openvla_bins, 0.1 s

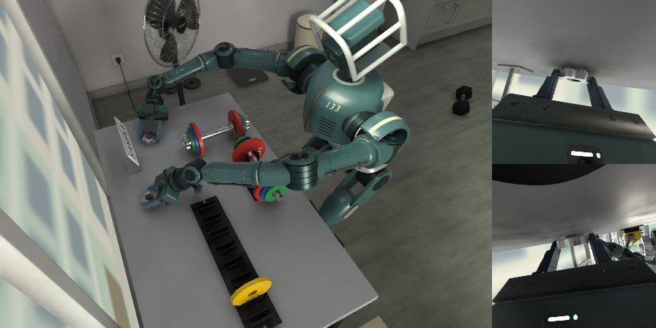R -362 -104 1233, -6 97 -22, 100 5 -4, 54. L -306 104 1049, -77 40 49, -2 75 -66, 54. Base. Camera 1732, 1 -66 -75

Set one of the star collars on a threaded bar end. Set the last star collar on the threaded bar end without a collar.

129 123 122 130 135 129 83 129 125 124 131 128 123 83 128 128 128
